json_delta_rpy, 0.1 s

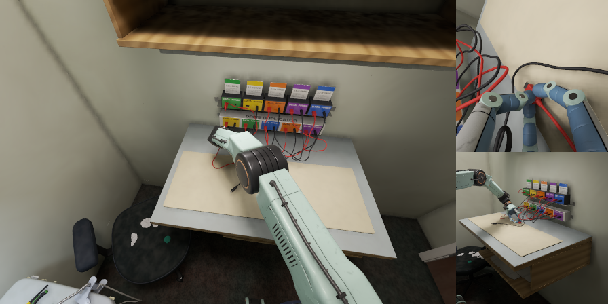R 594 141 849, 8 -77 -64, -6 64 -77, 3, tips 0 -3 141, 12 2 144, -13 3 144. Base. Head 8 50. Camera 46 221 1554, 64 9 -77, 14 -99 0

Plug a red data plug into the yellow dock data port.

{"arm": {"position": {"x": -4.1, "y": 1.4, "z": 4.6}, "grip": 0.11}}
